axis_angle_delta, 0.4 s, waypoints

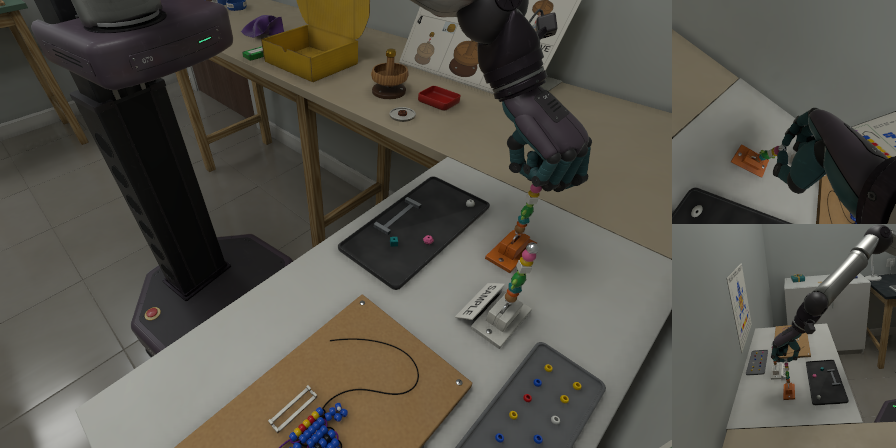R 776 145 137, 0 0 -100, 99 -15 0, 2, tips 18 34 106, 19 57 108, 6 44 70, -10 41 62, -21 40 56. Camera 842 -355 477, -48 55 -68, 78 63 -4

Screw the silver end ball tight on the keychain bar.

position: 0.0 0.2 -0.1; rotation: -0.74 0.63 0.24 0.1; gripper: 0.5; thumb: -0.8 -0.1 0.0; index: 0.7 0.3 0.0; middle: 0.0 0.0 0.0; ring: 0.0 0.0 -0.1; little: 0.0 0.0 0.0
